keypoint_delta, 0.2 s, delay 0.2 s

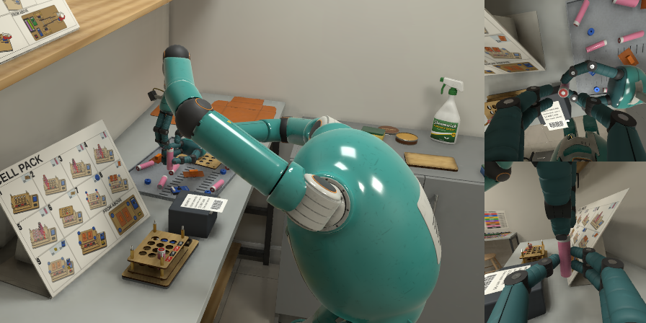R -162 712 1562, -49 -1 -87, -87 -1 49, 13, tips 0 -15 145, 12 15 147, -12 15 146. L -163 653 1559, -4 100 -7, 52 8 85, 37, tips 0 28 145, 12 -26 147, -12 -27 147. Base. Camera 858, 2 41 91, 100 -6 0

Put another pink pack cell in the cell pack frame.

R500500500489500506511500493t500510496i500491497m500492497 L498508499496499492507502510t500495500i500505500m500505500 B500500500
